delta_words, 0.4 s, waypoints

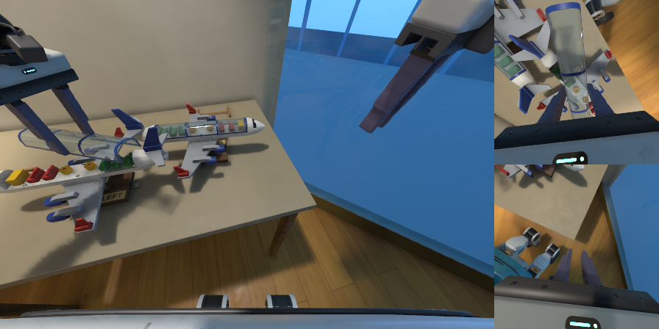R 231 171 254, -5 100 8, 86 0 51, 23. L -394 248 290, -13 99 -3, -27 -7 -96, 54. Base. Head 0 49. Camera 475, 0 75 66, 100 0 0

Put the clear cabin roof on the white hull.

R right 0 L left 78 down 39 away 6 tipaway 4 ccw 28 tipleft 5 close 3 B500500500 E500500
